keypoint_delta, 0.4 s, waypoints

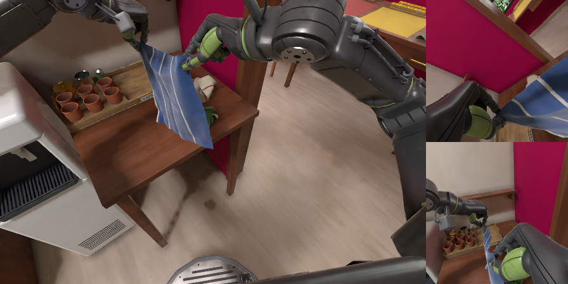R -50 209 355, -71 70 6, -7 -15 99, 0, tips 16 40 124, 17 51 125, 6 45 63, -10 43 56, -22 42 51. L -190 254 517, -14 93 33, -55 20 -81, 0, tips 16 -39 124, 17 -54 125, 7 -45 63, -10 -43 56, -22 -42 51. Base. Head -8 52. Camera 534, 0 79 61, 100 0 0

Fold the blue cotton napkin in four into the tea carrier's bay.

R493543493484483516492488517t500512496i501489495m500500500r499500500l500500500 L498504507467490503477493508t500488496i501511495r500500500l501501501 B500500500 E500500
